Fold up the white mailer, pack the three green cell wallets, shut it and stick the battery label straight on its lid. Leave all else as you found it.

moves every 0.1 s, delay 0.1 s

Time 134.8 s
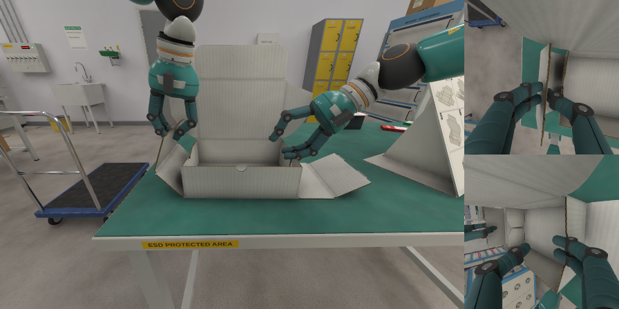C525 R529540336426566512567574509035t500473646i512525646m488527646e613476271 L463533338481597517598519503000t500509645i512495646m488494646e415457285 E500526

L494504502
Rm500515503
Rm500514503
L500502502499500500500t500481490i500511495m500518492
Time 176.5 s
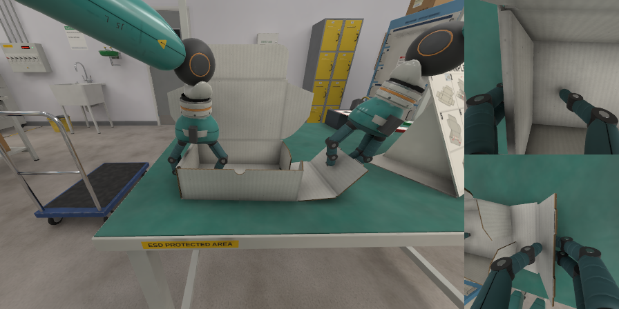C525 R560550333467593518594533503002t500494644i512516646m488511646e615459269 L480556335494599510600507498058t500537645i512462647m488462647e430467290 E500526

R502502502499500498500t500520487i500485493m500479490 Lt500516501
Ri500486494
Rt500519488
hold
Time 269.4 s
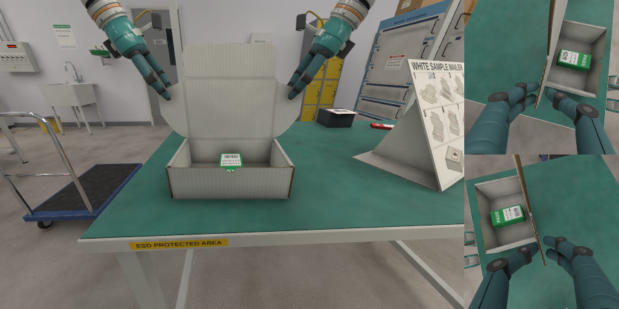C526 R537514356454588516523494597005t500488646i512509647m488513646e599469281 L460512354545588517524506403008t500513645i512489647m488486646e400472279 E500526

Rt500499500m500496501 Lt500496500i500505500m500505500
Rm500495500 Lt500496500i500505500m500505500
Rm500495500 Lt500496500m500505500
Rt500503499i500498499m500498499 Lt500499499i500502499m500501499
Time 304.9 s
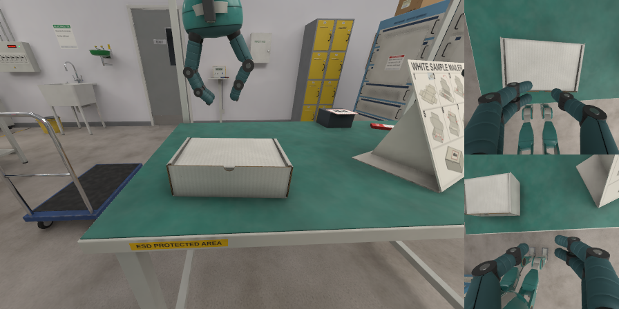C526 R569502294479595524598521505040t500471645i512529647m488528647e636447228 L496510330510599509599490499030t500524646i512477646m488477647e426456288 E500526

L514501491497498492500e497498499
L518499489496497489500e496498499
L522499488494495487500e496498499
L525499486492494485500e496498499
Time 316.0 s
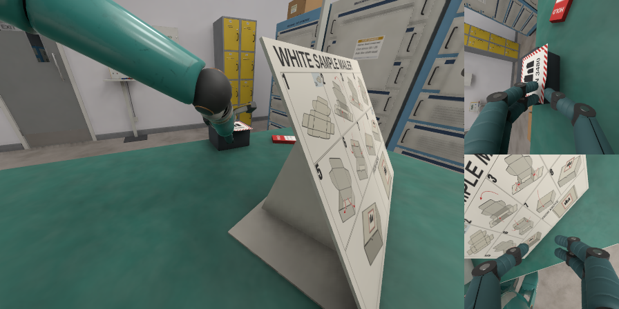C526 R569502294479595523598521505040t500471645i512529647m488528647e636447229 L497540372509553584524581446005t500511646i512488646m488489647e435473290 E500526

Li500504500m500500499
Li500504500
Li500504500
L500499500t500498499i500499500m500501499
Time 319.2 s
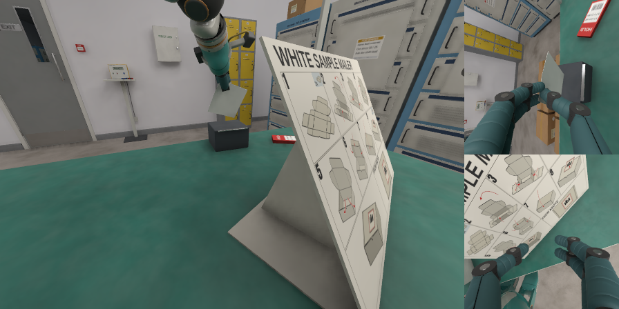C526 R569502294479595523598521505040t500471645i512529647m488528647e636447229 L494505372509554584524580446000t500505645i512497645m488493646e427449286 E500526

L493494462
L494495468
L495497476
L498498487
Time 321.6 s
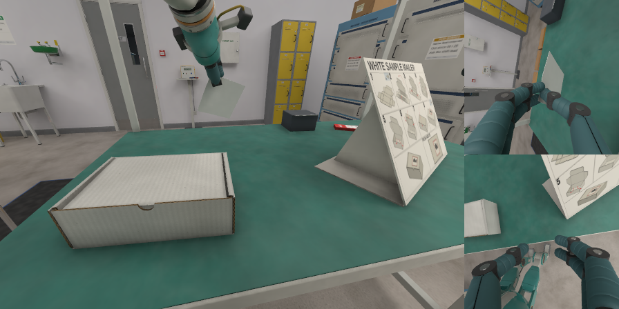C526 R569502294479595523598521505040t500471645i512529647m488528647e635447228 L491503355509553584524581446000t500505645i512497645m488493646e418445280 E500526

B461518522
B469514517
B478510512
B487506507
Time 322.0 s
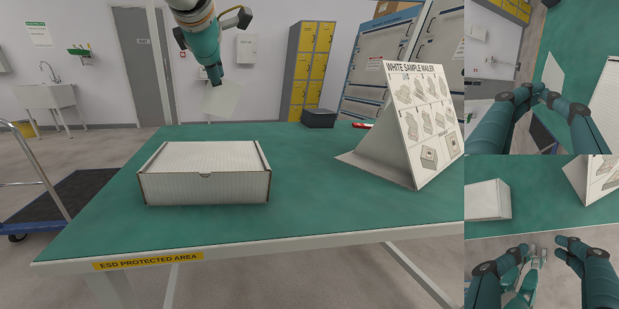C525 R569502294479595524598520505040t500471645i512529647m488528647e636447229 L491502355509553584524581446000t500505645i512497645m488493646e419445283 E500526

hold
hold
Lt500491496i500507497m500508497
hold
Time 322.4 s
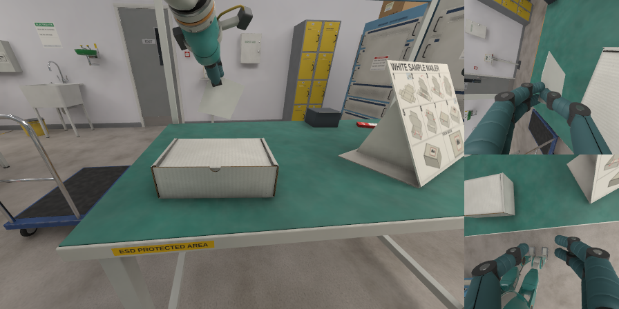C526 R569502294479595523598521505040t500471645i512529647m488528647e636447228 L491503355509553584524581446000t500505645i512497645m488493646e420445284 E500526

hold
hold
hold
hold
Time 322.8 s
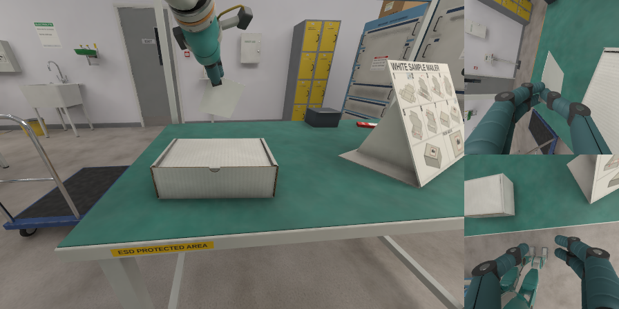C526 R569502294479595523598521505040t500471645i512529647m488528647e636447229 L491503355509553584524581446000t500505645i512497645m488494647e420445284 E500526

R493502510500500501500 L497503493500507500500
R484505520499499502500 L494506484500514500500
R475508532499499503500 L490509479500518500500
R468510541499499504500 L490509477499521499500
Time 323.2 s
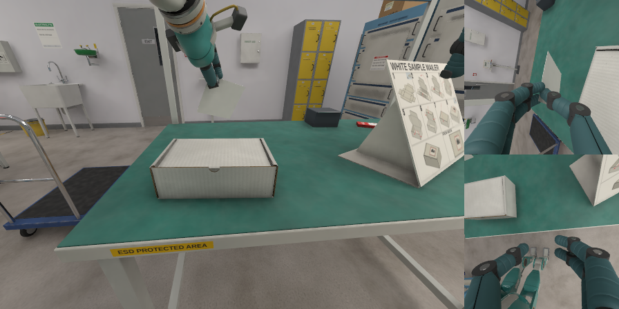C526 R565504300477595522597523505040t500471645i512529647m488528647e633451240 L490504350520553582517581444000t500505645i512497645m488494647e410446280 E500526

R464512547498499504500 L491509478499520499500e465501482
R462512550498498505500 L493507482500517500500
R461513551499498505500e466517549 L496504490500510500500
R461513551499499505500
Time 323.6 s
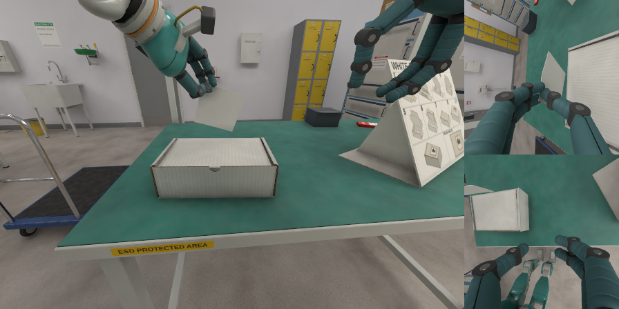C526 R549508320470594518595529506040t500471645i512529647m488528647e621460263 L487507342541553574501581441000t500505645i512497645m488494647e399446274 E500526

R463512548499499505500
R467512544499499504500 L500501500
R473509535500499503500
R480506526500499503500
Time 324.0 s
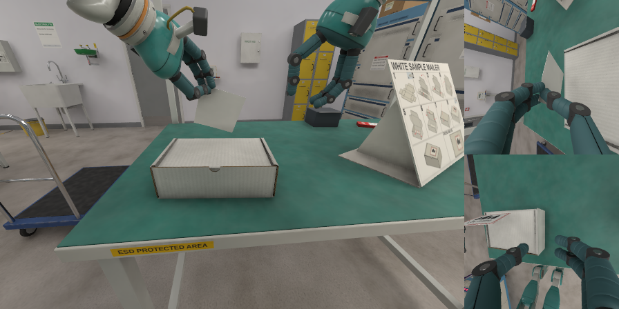C526 R533514340464592515593535507040t500471645i512529647m488528647e604466277 L487508341542553573501581441000t500505645i512497645m488494647e399446274 E500526

R490503514
hold
hold
hold
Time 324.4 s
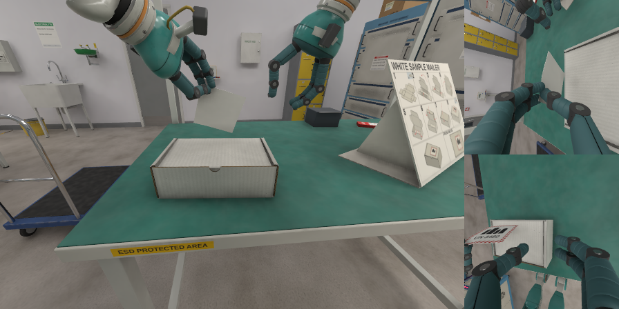C526 R529515345462591515593537508040t500471645i512529647m488528647e601467280 L487508341542553574501581441000t500505645i512497645m488494647e399446274 E500526

L499502499500504497500
L498503499500508494500
L498504499500511492500
L498504499500511492500
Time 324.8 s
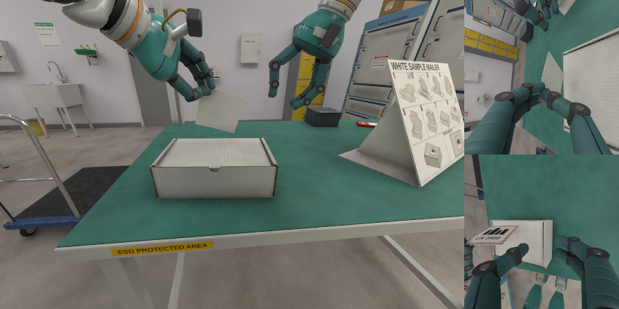C526 R529515345462591515593537508040t500471645i512529647m488528647e601467280 L486508341550551570501581441000t500505645i512497645m488494647e394450272 E500526

L498509498500509493500
L499513497500506495500
L499510498500503497500
hold
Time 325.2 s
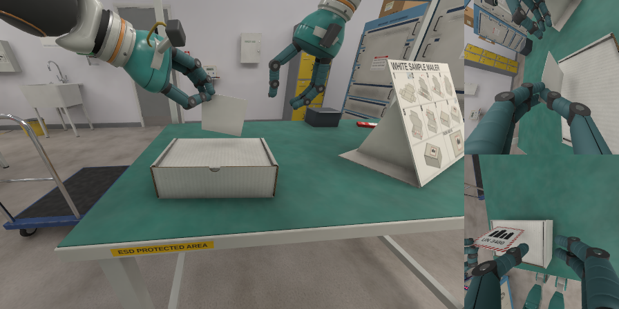C526 R529515345462591515593537508040t500471645i512529647m488528647e601467280 L486512340562546563501580441000t500505645i512497645m488494647e390457270 E500526

L500500500
hold
hold
hold
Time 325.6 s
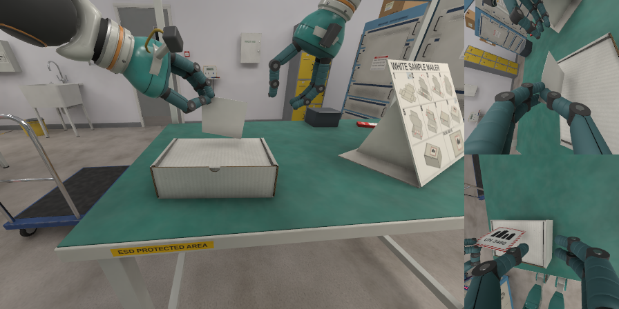C526 R529515345462591515593537508040t500471645i512529647m488528647e601467280 L486513340563545563501581441000t500505645i512497645m488494647e389458270 E500526

L501500500
Lt500491496i500508496
L501500501
hold
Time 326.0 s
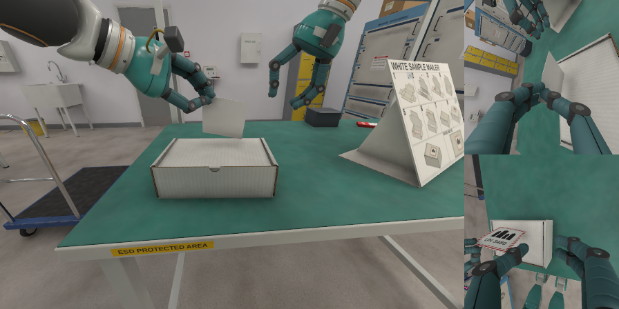C526 R529515345462591515593537508040t500471645i512529647m488528647e601467280 L486513340563545563501581441000t500505645i512497645m488494647e390458270 E500526

hold
hold
L502504503500503498500
L504508505500504497500
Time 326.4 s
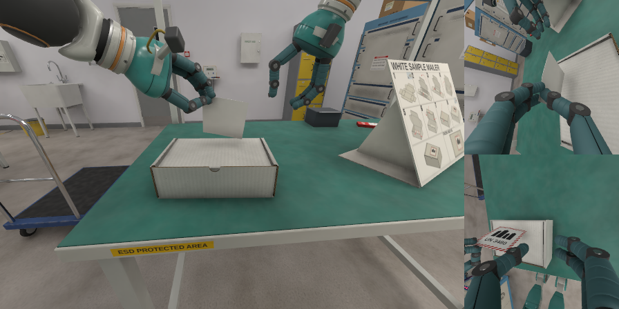C526 R529515345462591515593537508040t500471645i512529647m488528647e601467280 L487513341564545562501581441000t500505645i512497645m488494647e390459270 E500526

L503511499500503498500
L502511491
L500511485
L499512482
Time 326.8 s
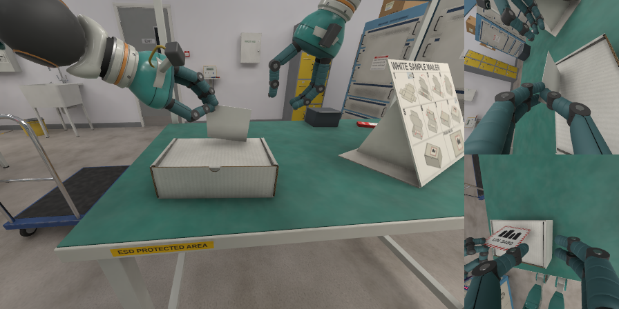C526 R529515345462591515593537508040t500471645i512529647m488528647e601467280 L488518338567544560501581441000t500505645i512497645m488494647e388464270 E500526

L499514482498500500500
L498516483496500499500
L498516484495500499500
L498517486494500500500e500500500
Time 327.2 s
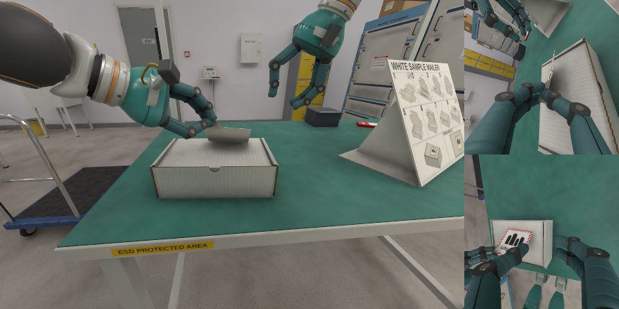C526 R529515345462591515593537508040t500471645i512529647m488528647e601467280 L487525330567546558502578437000t500505645i512497645m488494647e386469267 E500526

L499516488493500500500e502498501
L500515490494500500500
L499513492495500500500
L499511495496500500500
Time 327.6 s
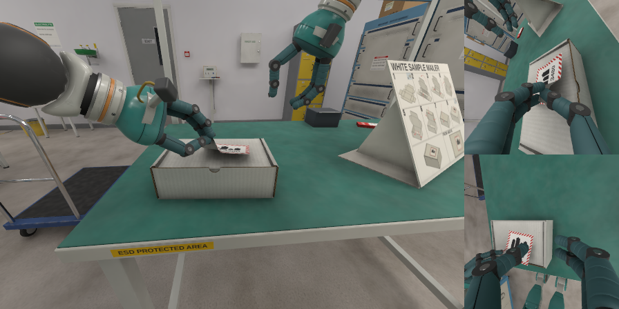C526 R529516345462591515593537508040t500471645i512529647m488528647e601468279 L487532326567551554502572431000t500505645i512497645m488494647e386470267 E500526

L499506498
hold
hold
hold
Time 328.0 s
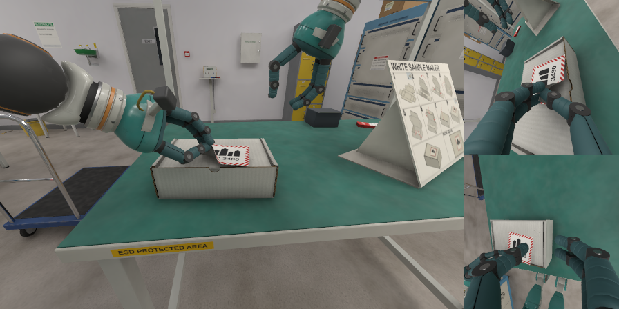C526 R529515345462591515593537508040t500471645i512529647m488528647e601467279 L486533325567552553502571429000t500505645i512497645m488494647e386470267 E500526

R491503498498500497500 L500500503499498501500
R482506496497500494500 L500500505500495501500
R477508495496500493500 L500501506500494501500
R479507495496501493500 L501501506500494501500
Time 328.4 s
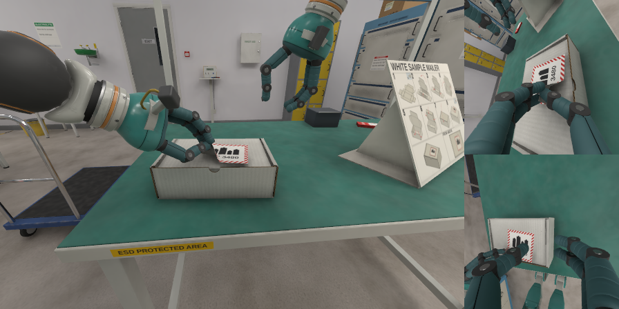C526 R523518343469594512595531507040t500471645i512529647m488528647e595467283 L486533327563553557505570429000t500505645i512497645m488494647e387471268 E500526

R487504497 L501500507500494501500
R496502499499500499500 L501501506501495501500
L501501503501497500500
L500500501500498500500
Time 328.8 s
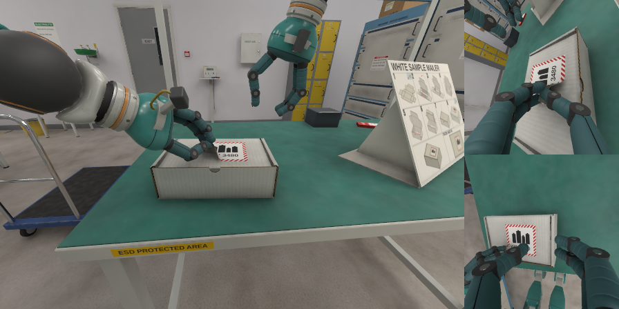C526 R520519342472596509596528506040t500471645i512529647m488528647e591467285 L486534329559553561509571430000t500505645i512497645m488494647e388473270 E500526

hold
hold
R489504500499500496500 L502500500
R476510501497501491500 L503500500
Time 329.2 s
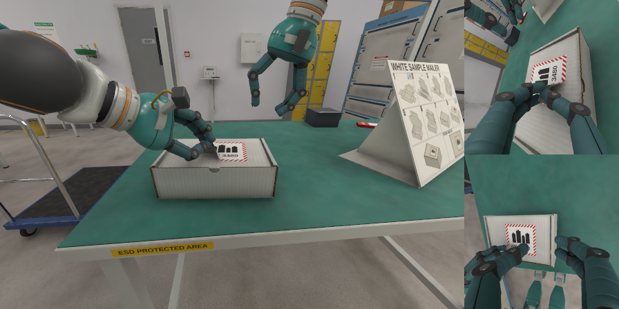C526 R519520342474596509596526505040t500471645i512529647m488528647e588467285 L487534329558553562510571430000t500505645i512497645m488494647e389473270 E500526

R461515502495501487500 L502500500500499500500
R455519502494501485500
R459525501495501485500
R469531501497501488500
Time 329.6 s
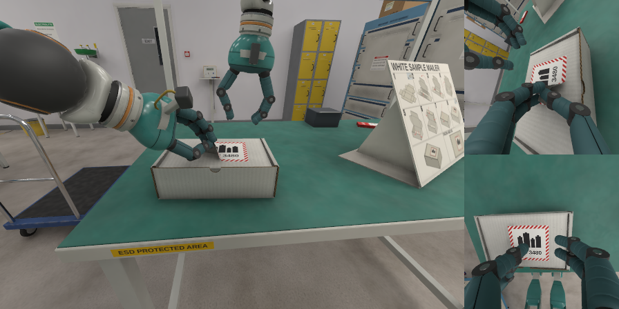C526 R503528343494600502600506503040t500471645i512529647m488528647e561467290 L487534329557553562510571430000t500505645i512497645m488494647e390473270 E500526

R483531501498500494500
R495527501500500498500
R500520501
R500514500
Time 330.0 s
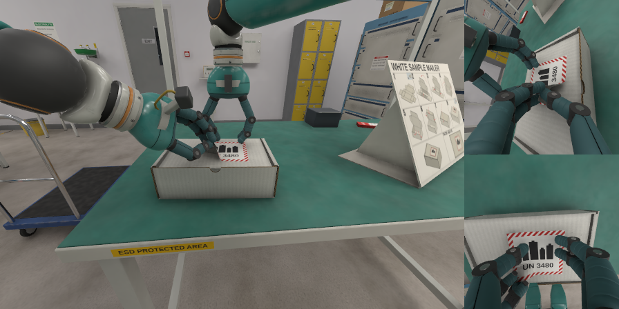C526 R498539343500600500600500503040t500471645i512529647m488528647e550473290 L487534329557553562510571430000t500505645i512497645m488493647e389473270 E500526

R500507500
hold
Rt500499501i500499500
hold
Rt500498501 Lt500493497i500506497m500506497
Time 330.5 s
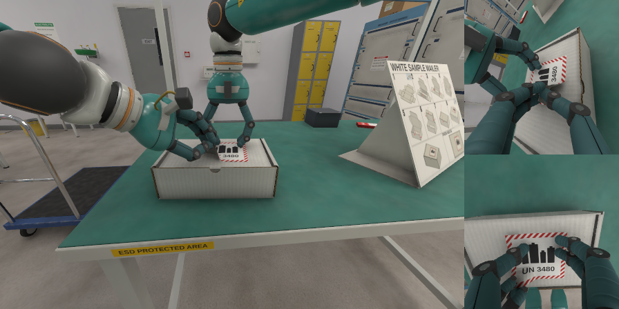C526 R498540343500600501600500503040t500472645i512529646m488528647e551473290 L487534329557553562510571430000t500506645i512498645m488494647e389473271 E500526

Rm500500499 Lt500498499i500502499m500502499
Rt500498501 Lt500501500i500499500m500499500
Lt500502500i500498500m500498500
Lt500504500i500496500m500497500
Rt500497501 Lt500505500i500495500m500496500
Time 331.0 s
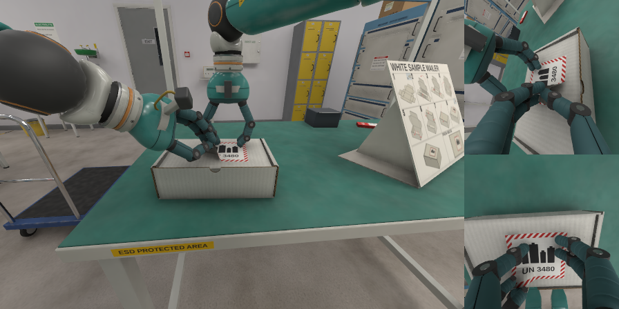C526 R498540343499600501600500503039t500472645i512529646m488528646e551473290 L487534329557553562510571430000t500507645i512497645m488492647e389473271 E500526

Ri500498501m500500501 Lt500515500i500487501m500489500
Lt500516500i500488502m500491500
Rt500497502 Lt500516501i500490502
Lt500513501
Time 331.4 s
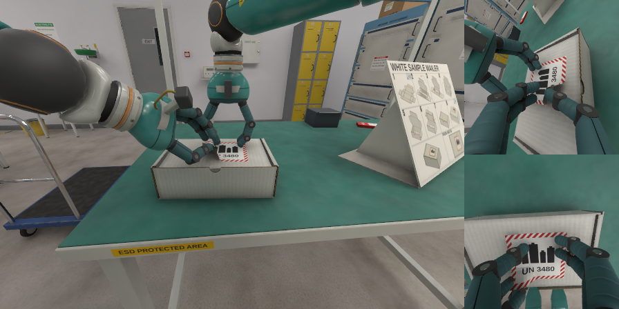C526 R498540343500600501600500503040t500471645i512528647m488528647e551473290 L487533329557553562510571430016t500517644i512485646m488483647e389473271 E500526

Ri500499500
L501500501t500507502
Rt500496501 L500499501t500504502i500499500
L500498500t500502502
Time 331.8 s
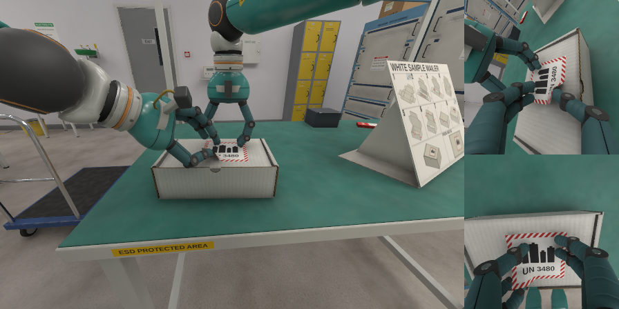C526 R498540343499600501600501503039t500472646i512528647m488528647e551473290 L487533329557553562510571430027t500525645i512482647m488481647e389472270 E500526

L500498499t500500502
R501506500499500499500 L499497498t500498501
L498497496t500497501
L497497493t500496500
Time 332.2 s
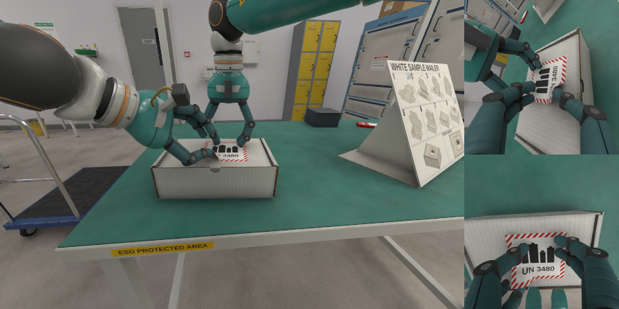C526 R498540343499600501600501503039t500471646i512527647m488528647e551473290 L486532329557553563510571430028t500526647i512481647m488481647e388472270 E500526

Ri500501500 L494497489t500495499
Rt500498500 L490498489t500496499
L490499489t500497499
L490498488t500498499e490494491
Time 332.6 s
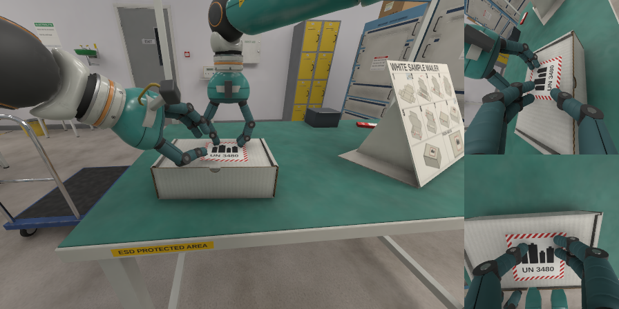C526 R498540343500600501600500503040t500470646i512527646m488528647e551473290 L483531324557553562510571430023t500522646i512481647m488481647e384471266 E500526

Rt500498500i500502501 L491497489
L494498493
Ri500503501
hold
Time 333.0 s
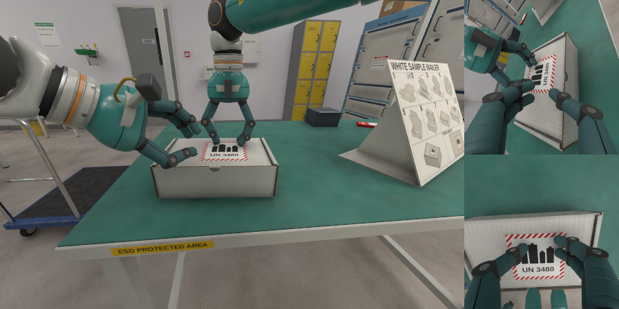C526 R498539343500600501600500503040t500470646i512527646m488528647e551473290 L480530320557553563510571430022t500520646i512481647m488481647e382469264 E500526

Rt500499500
hold
Ri500504501
Rm500500499 L500501501
hold
Ri500504501
Rm500500501
Rt500499501m500500501
Ri500504502
Ri500505502 L498494500
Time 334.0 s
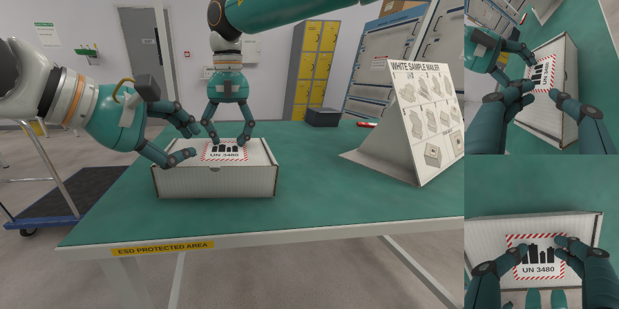C526 R498540343500600501600500503040t500470645i512528646m488528647e551473290 L480530320557553562510571430022t500520646i512481647m488481647e382469264 E500526

L494482498
Rt500499500 L486468495
L475459494
R501505498 L466455494
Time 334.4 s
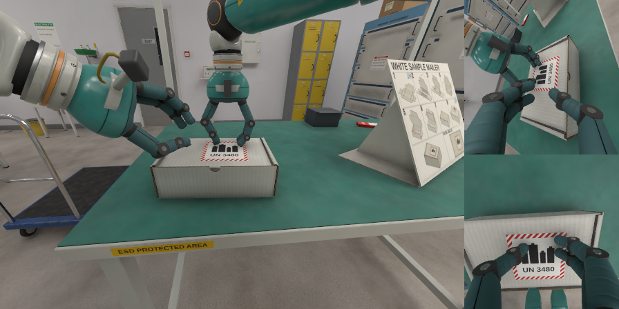C526 R498539343500600501600500503040t500471646i512528646m488528647e551473290 L476520318557553562510571430022t500520646i512481647m488481647e377458256 E500526

R501506495 L461455494500501501500e483455453
R501506492 L464461495
R501506489 L471469496
R501506487 L481481498499500500500
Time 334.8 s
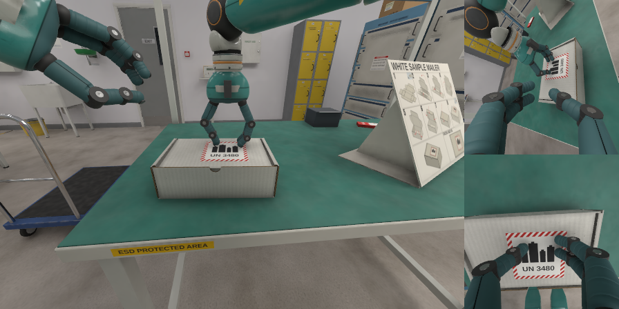C526 R498540342500600501600500503041t500470645i512528646m488528647e553473290 L461502316557553562510571431022t500520646i512481647m488481647e370444237 E500526

R501505487 L492491500
R501505489
Rt500501500
hold
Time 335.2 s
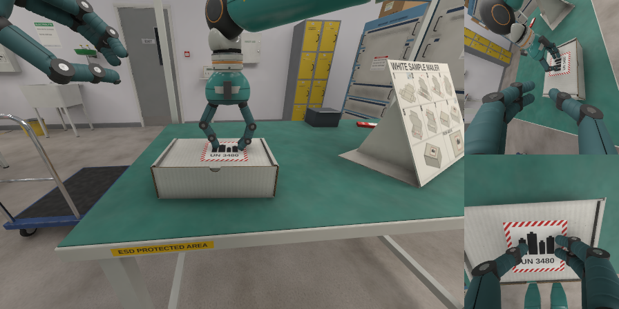C526 R498540337500600501600499503041t500470646i512529647m488528647e557472291 L457498315558553562510571430022t500520646i512481647m488481647e370442234 E500526

hold
R501505494499499501500
R501505488499496500500
R501505483499493500500i500503501
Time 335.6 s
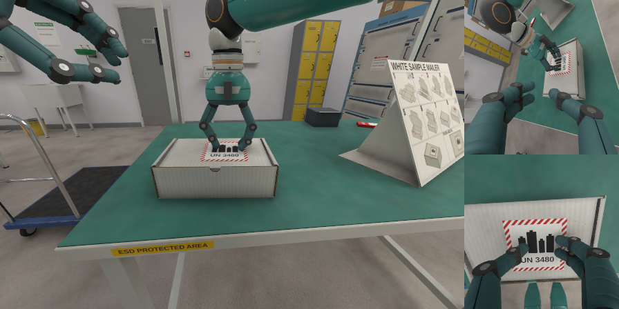C526 R498540336500600502600500504041t500471646i512529647m488528647e558472291 L457498315558553562510571430022t500520646i512481647m488481647e370442234 E500526

R501505482498490501500i500502501
R500505482498489501500
R499505483498490500500
R496505487499493500500i500500501
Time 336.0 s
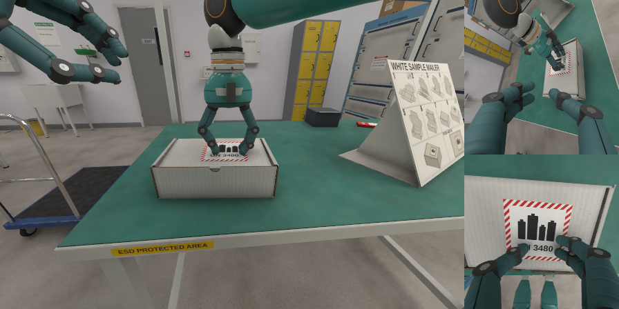C526 R498540329501600501598499518041t500471645i512531647m488528647e562472291 L457498315558553562510571430022t500520646i512481647m488481647e370442234 E500526

R493505492499496501500i500499501
R490505496
R488505498i500495501
R489505501498502501500i500491500
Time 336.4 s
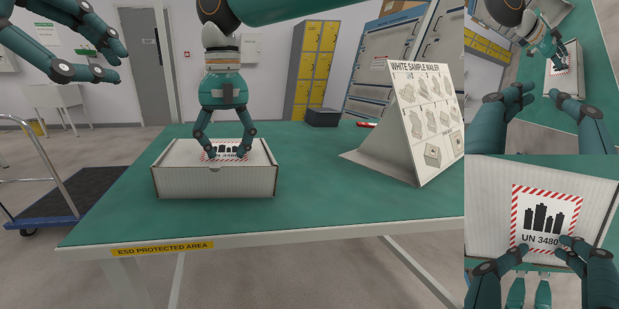C526 R496540327501600502597498523044t500471645i512537648m488528647e560472291 L457498315557553562510571430022t500520646i512481647m488481647e370442234 E500526

R493505507498506501500i500488500
R496505513499508502500i500486499
R498504517499510502500i500487499
R499504519499511502500i500490499
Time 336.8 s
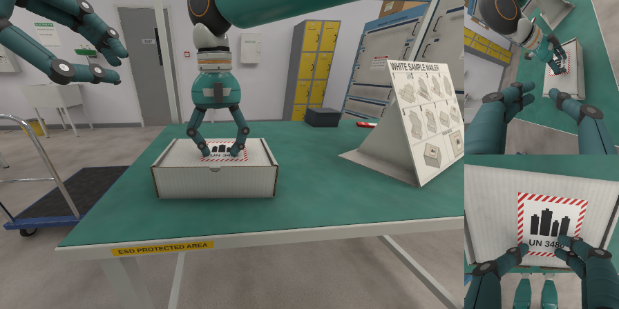C526 R493540331501600501599498514040t500471645i512529647m488528647e555472291 L457498315557553562510571430022t500520646i512481647m488481647e370442234 E500526

R499504519499512502500
R500504519499512501500t500499500i500498500
R500505519500512500500i500501500
R501505519500512500500i500503501
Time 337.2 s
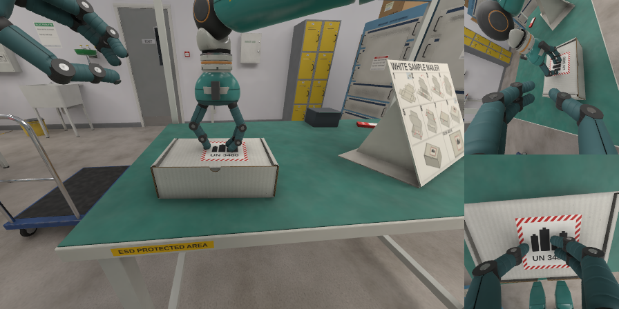C526 R493540339500600500600500497036t500472645i512521646m488528647e548473290 L457498315557553562510571430022t500520646i512481647m488481647e370442234 E500526

R501505518500512500500i500505501
R505505515500509500500i500506501m500501500
R512505509t500498501i500507501
R518505505i500507501
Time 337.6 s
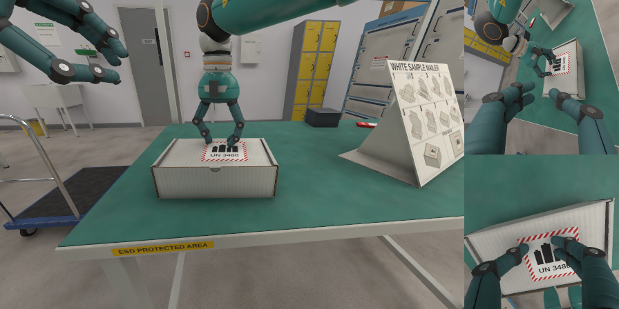C526 R494540345500600500598500483037t500471645i512523646m488527646e544474289 L457498315557553562510571430022t500520646i512481647m488481647e370442234 E500526

R522505502i500507502m500502501
R519505497500499499500t500502500i500506501m500501500
R512505490499494499500i500501501m500498500
R505505485499490499500t500507499i500498500m500495499
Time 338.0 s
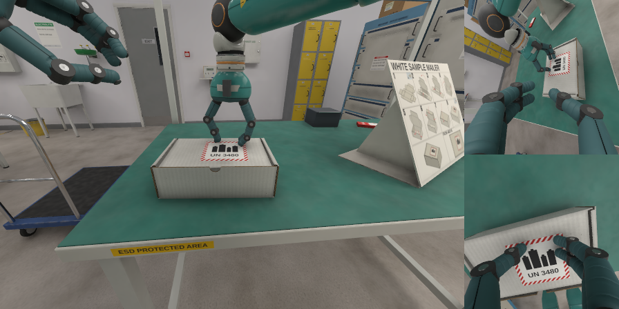C526 R500540345499600501599501484042t500468646i512527646m488528646e553473290 L457498315558553562510571430022t500520646i512481647m488481647e370442234 E500526

R502505482499488499500t500508498i500494499m500495499
R501505480499488499500t500508498i500496499m500496499
R502504480499488500500t500504499i500499500m500499500
R502504480499488500500t500500501i500503501m500501501
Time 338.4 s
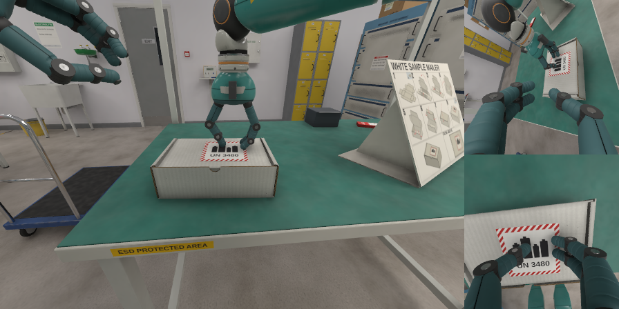C526 R501540337500600501600500501029t500476644i512522645m488523645e561473291 L457498315558553562510571430022t500520646i512481647m488481647e370442234 E500526

R501504481499488500500t500497501m500502500
R500504481499488500500i500504501m500502500
R501505482499490500500t500497501i500504501m500502500
R501505486499492500500t500497501m500503501
